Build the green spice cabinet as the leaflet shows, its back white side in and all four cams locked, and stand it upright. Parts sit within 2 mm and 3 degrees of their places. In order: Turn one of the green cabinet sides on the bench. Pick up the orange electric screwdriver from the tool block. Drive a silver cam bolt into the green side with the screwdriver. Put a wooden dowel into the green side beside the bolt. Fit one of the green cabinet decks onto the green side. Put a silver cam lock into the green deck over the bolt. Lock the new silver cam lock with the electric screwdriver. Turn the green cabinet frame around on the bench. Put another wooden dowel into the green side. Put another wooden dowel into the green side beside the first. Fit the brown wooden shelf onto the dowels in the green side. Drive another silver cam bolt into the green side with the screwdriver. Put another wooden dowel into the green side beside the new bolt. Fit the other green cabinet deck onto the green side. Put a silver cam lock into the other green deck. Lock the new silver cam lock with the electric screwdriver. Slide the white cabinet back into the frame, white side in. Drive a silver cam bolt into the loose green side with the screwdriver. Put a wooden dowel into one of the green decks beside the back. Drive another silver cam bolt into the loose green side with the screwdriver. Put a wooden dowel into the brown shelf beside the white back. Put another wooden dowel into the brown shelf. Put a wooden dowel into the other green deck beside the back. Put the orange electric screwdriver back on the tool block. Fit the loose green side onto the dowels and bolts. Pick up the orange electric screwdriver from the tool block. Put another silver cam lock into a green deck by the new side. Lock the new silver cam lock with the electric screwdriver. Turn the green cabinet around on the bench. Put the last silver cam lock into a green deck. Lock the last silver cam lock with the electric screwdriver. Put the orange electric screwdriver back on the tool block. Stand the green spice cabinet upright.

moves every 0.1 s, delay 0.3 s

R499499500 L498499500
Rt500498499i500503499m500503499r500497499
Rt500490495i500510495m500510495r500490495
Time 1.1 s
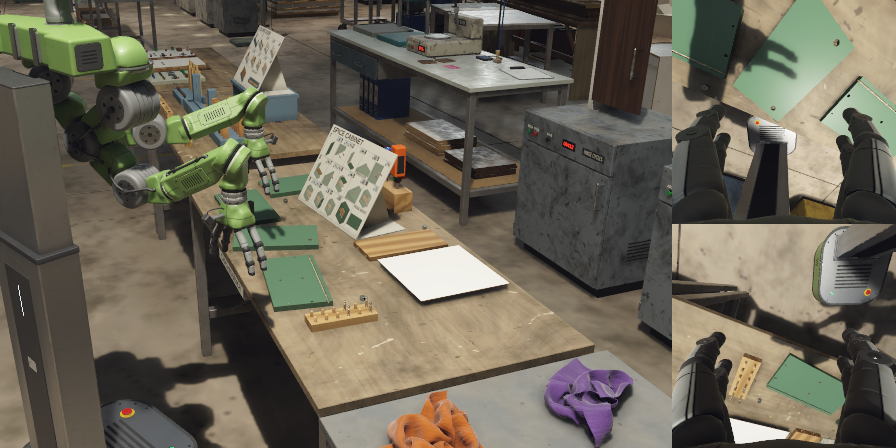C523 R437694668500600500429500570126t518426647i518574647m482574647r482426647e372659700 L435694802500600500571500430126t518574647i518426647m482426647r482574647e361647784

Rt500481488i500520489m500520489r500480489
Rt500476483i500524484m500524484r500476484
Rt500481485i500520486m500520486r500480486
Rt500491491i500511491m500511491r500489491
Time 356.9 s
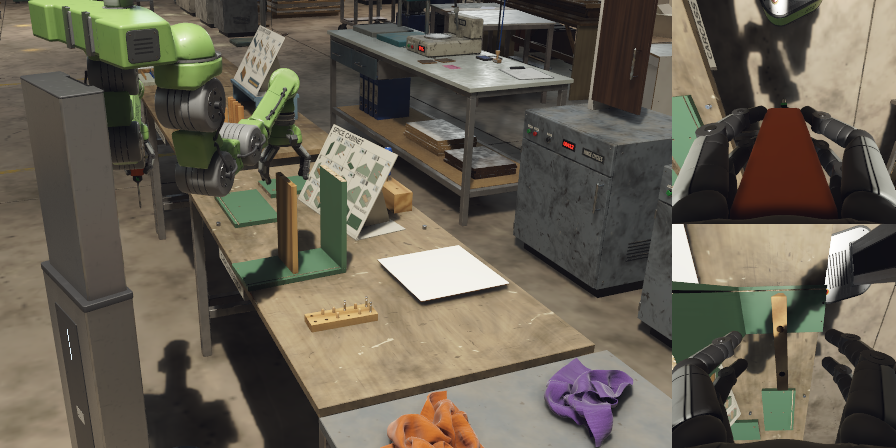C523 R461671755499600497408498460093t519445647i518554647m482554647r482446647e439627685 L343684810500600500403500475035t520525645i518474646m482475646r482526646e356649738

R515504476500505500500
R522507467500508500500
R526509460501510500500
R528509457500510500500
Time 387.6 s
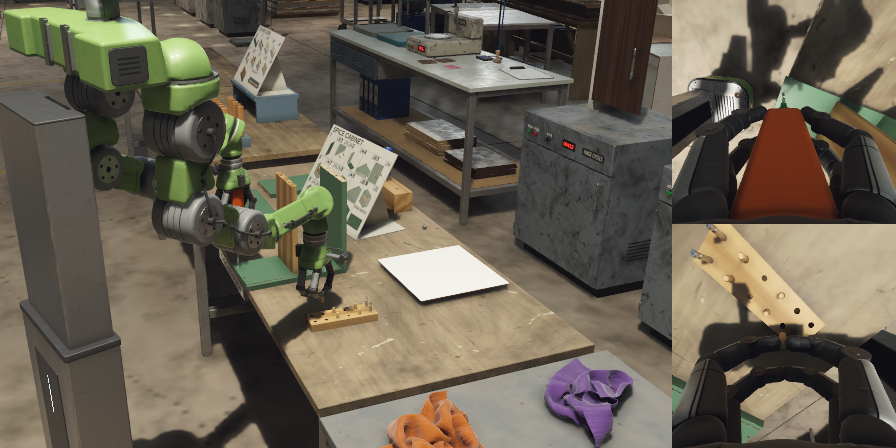C523 R484727682501600500457500410003t519490630i518509630m482506629r482494629e446653616 L425701750502600499573499568035t519525645i518474646m482475646r482526646e383649687

hold
hold
hold
hold
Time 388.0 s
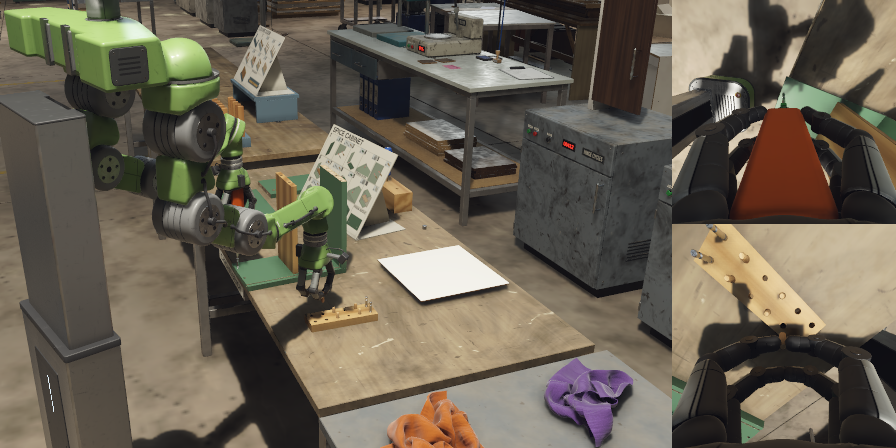C523 R484727683501600500457500410003t519490630i518509630m482506629r482494629e446653616 L425701750501600499573500568035t519525645i518474646m482475646r482526646e383649687

hold
hold
L499504498
hold
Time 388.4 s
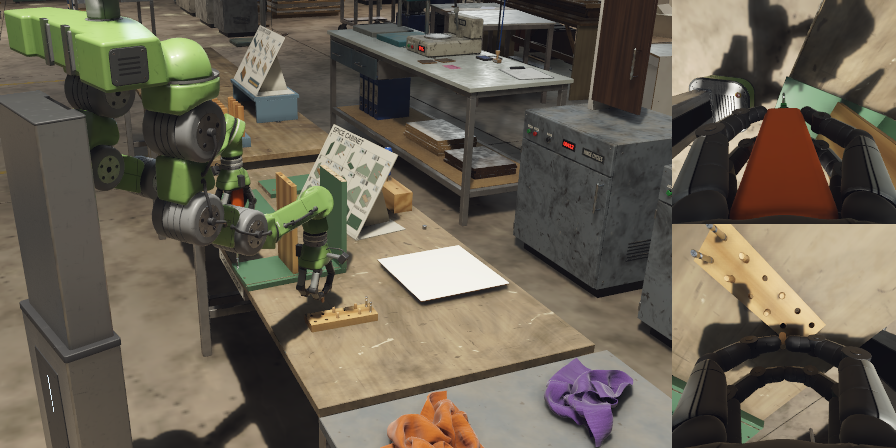C523 R484727683501600500457500410003t519490630i518509630m482506629r482494629e446653616 L425701750501600499573500568035t519525645i518474646m482475646r482526646e383649687

hold
hold
hold
hold
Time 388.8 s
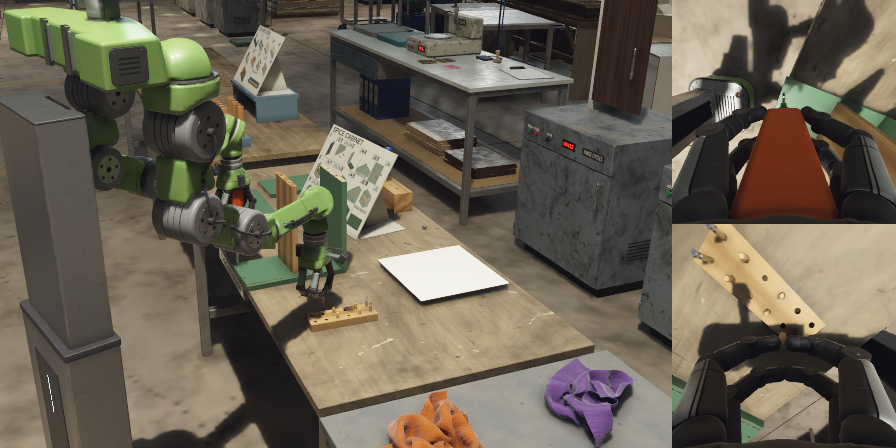C523 R484727683501600500457500410003t519490630i518509630m482506629r482494629e446653616 L425701750501600499573500568035t519525645i518474646m482475646r482526646e383649687

hold
hold
hold
hold
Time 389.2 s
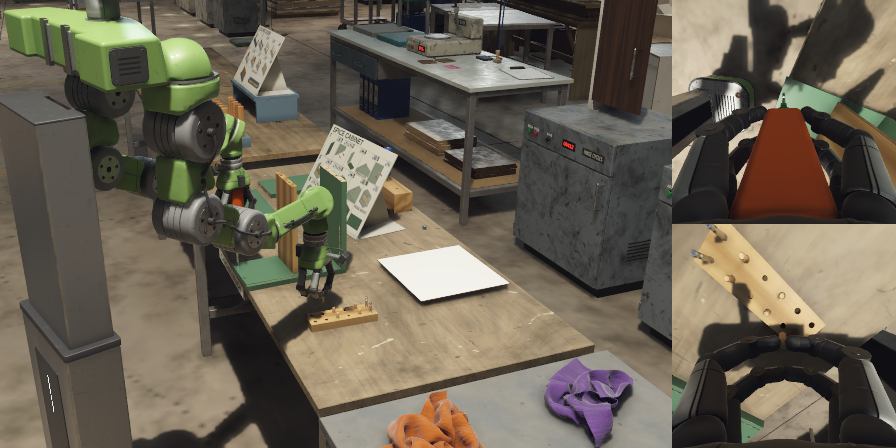C523 R484727683501600500457500410003t519490630i518509630m482506629r482494629e446653616 L425701750501600499573500568035t519525645i518474646m482475646r482526646e383649687

hold
hold
L500506498
L500508498
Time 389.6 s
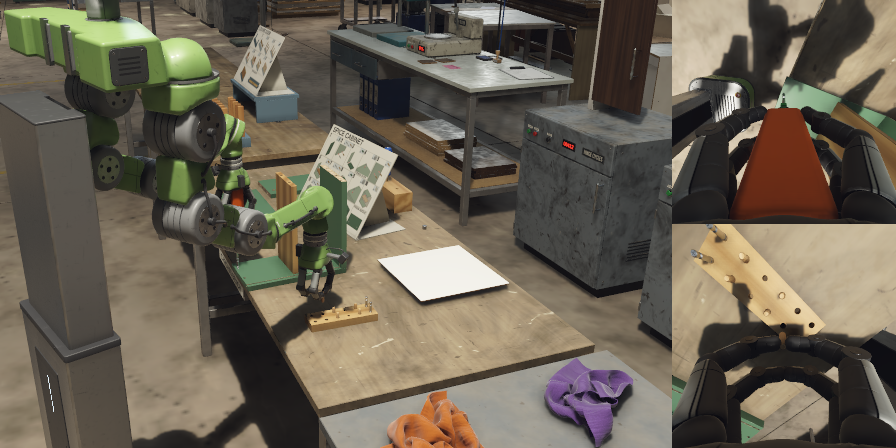C523 R484727683501600500457500410003t519490630i518509630m482506629r482494629e446653616 L425701750501600499573500568035t519525645i518474646m482475646r482526646e383649687

L499509498
hold
L499510499
hold
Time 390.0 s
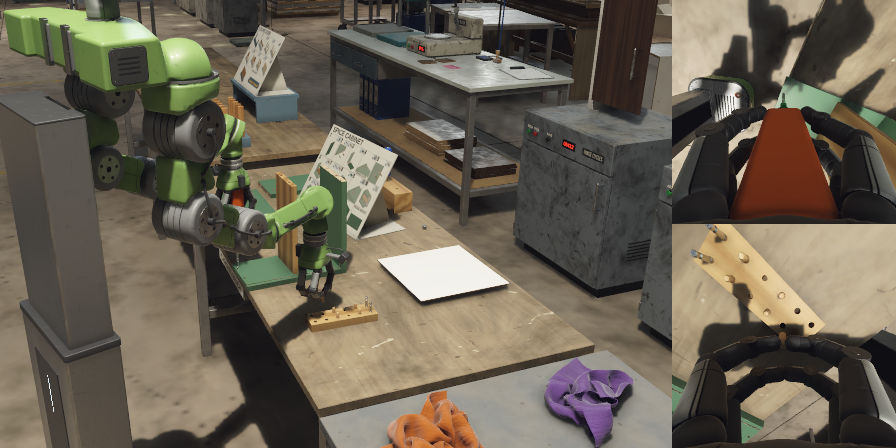C523 R484727682501600500457500410003t519490630i518509630m482506629r482494629e446653616 L425701750501600499573500568035t519525645i518474646m482475645r482526646e383649687

L499510498i500544477m500543477
L499510498
L499510498
hold
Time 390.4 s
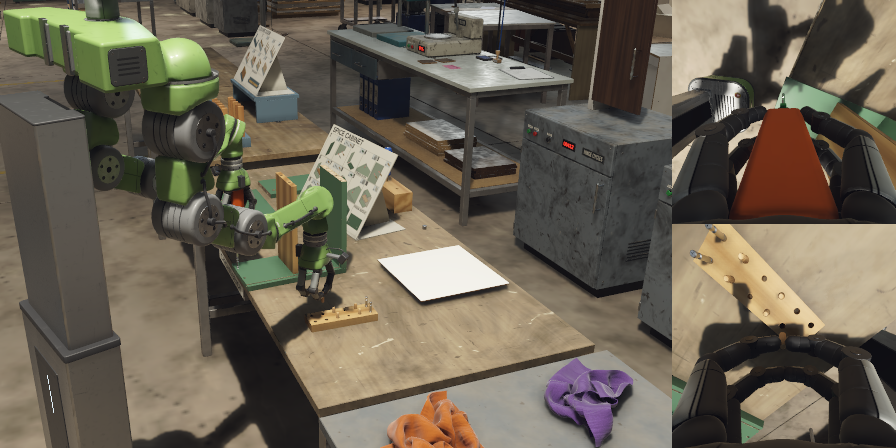C523 R484727682501600500457500410003t519490630i518509630m482506629r482494629e446653617 L425701750501600499573500568035t519524645i518473646m482475645r482526646e383649687

hold
hold
hold
L499509498500501499500
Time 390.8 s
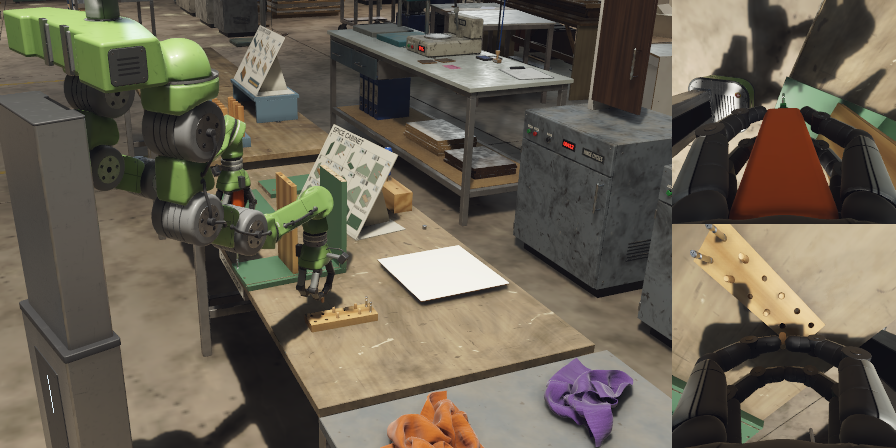C523 R484727682501600500457500410003t519490630i518509630m482506629r482494629e446653617 L425702750501600499573500569035t519524645i518473646m482475645r482526646e383650687

L499510498
hold
L499510498
hold
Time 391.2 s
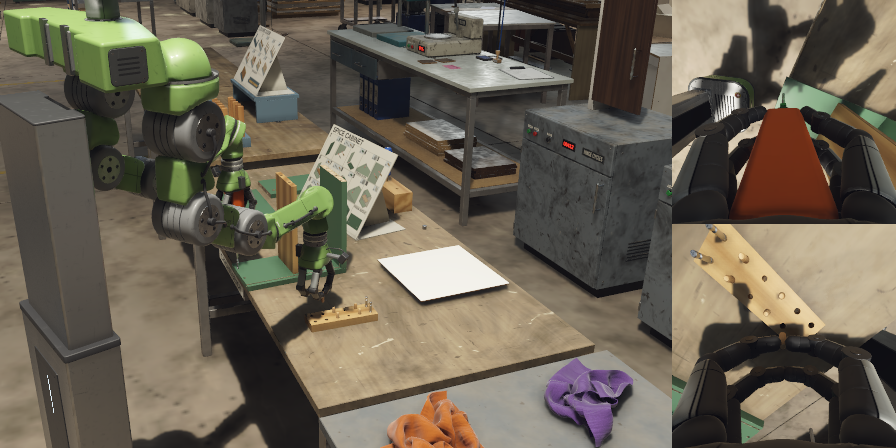C523 R484727682501600500457500410003t519490630i518509630m482506629r482494629e446653617 L425702750501600499573500569035t519524645i518473646m482475645r482525646e383650687

L499510498
hold
hold
L499510498
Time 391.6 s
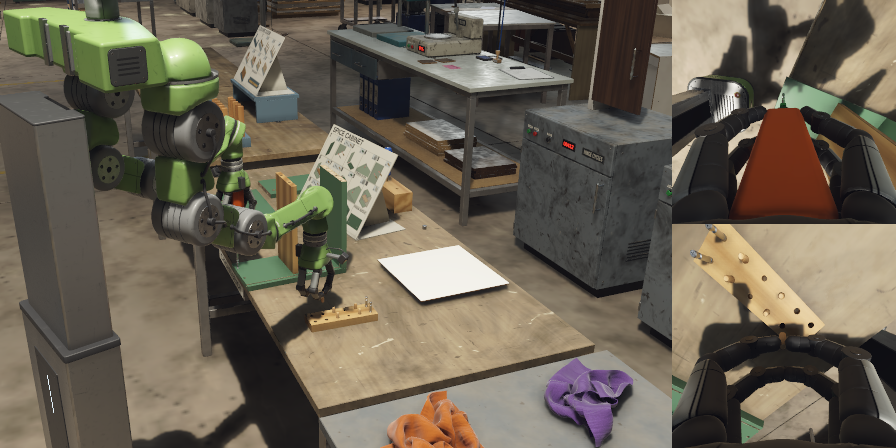C523 R484727682501600500457500410003t519490630i518509630m482506629r482494629e446653617 L425702750501600499573500569035t519524645i518473646m482475645r482525646e383650687

hold
L499510498
hold
hold
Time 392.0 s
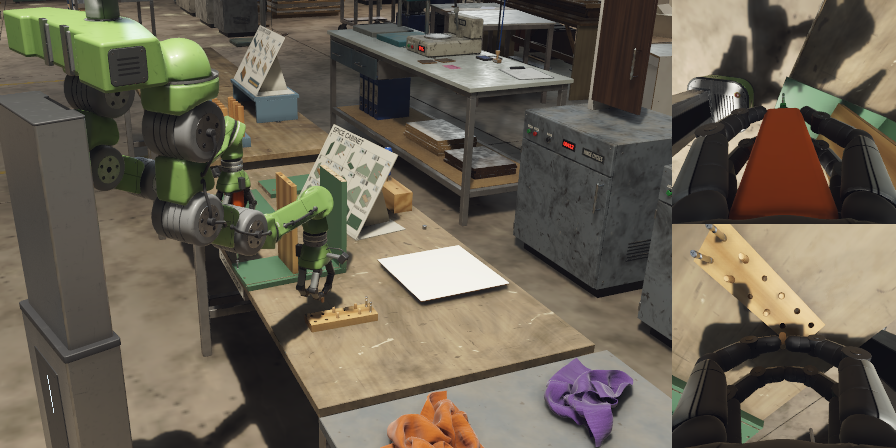C523 R484727682501600500457500410003t519490630i518509630m482506629r482494629e446653617 L425702750501600499572500569035t519524645i518473646m482475645r482525646e383650687

L499505498
L499500498499503499500
L499489499
L499479498500502499500
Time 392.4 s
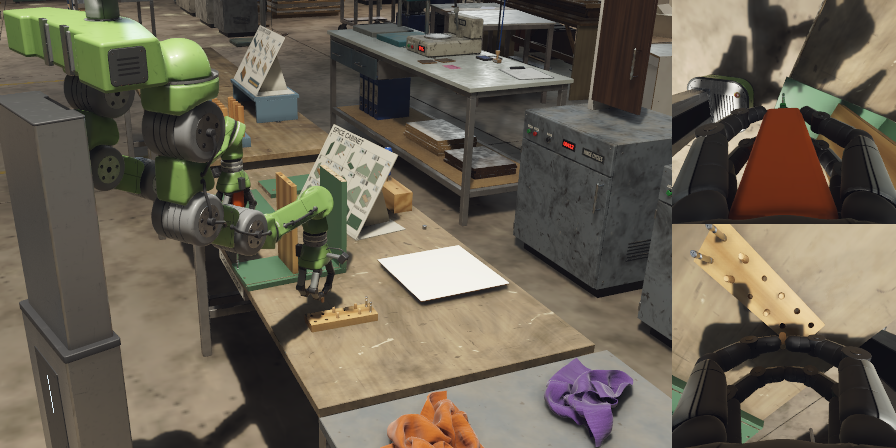C523 R484727682501600500457500410003t519490630i518509630m482506629r482494629e446653617 L425702750501600499572500569035t519524645i518473646m482475645r482525646e383650687

L500474498
L499477497
L499486498
L500495499
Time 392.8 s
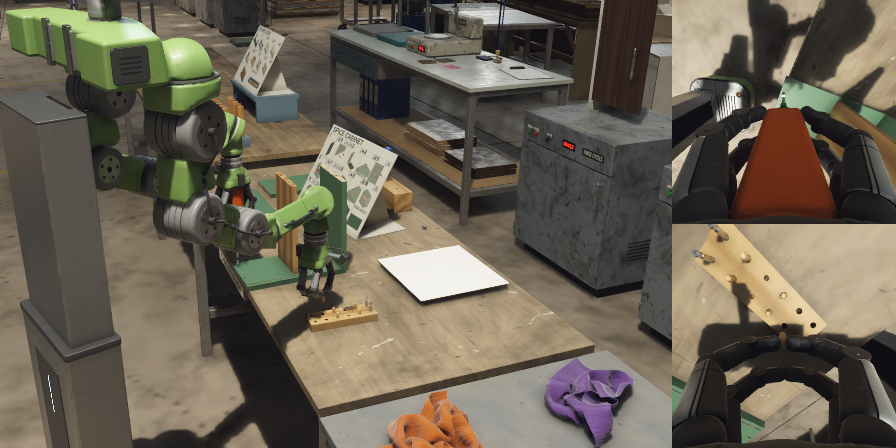C523 R484728683501600500457500410003t519490630i518509630m482506629r482494629e446653616 L425699750502600498574500567035t519524645i518474646m482475646r482526646e382648687

hold
hold
hold
hold
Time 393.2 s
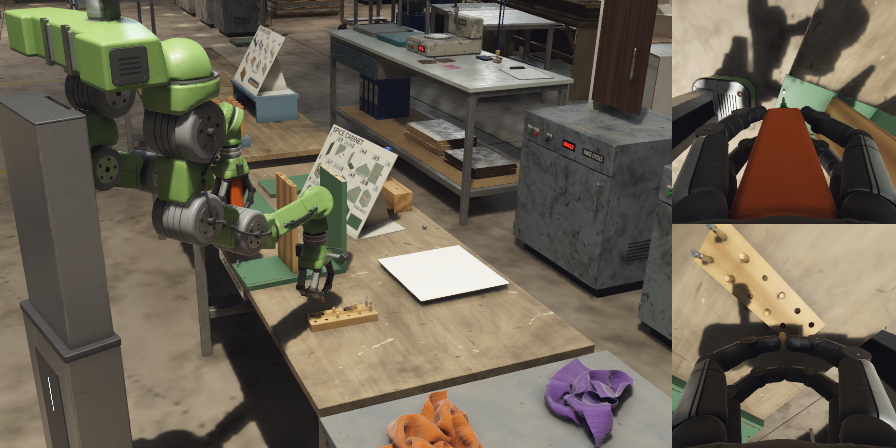C523 R484727683501600500457500410003t519490630i518509630m482506629r482494629e445653616 L425693750502600498574499567035t519524645i518474646m482475646r482526646e383646687

Ri501486492
Ri501486492
Ri501486492
Ri501486492
